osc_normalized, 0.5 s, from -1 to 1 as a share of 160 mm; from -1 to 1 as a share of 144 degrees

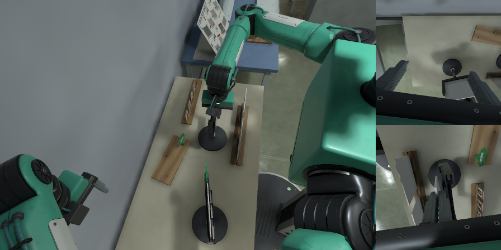R 413 -72 292, 0 0 -100, 97 23 0, 3. L 544 424 515, 0 0 -100, 0 -100 0, 110. Base. Camera 273 397 996, 27 -46 -84, -91 -40 -8

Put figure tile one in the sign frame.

[0.032, 0.001, -0.061, 0.000, 0.000, 0.000, 1.00, 0.000, 0.000, 0.000, 0.000, 0.000, 0.000, -1.00, 0.000, 0.000, 0.000]
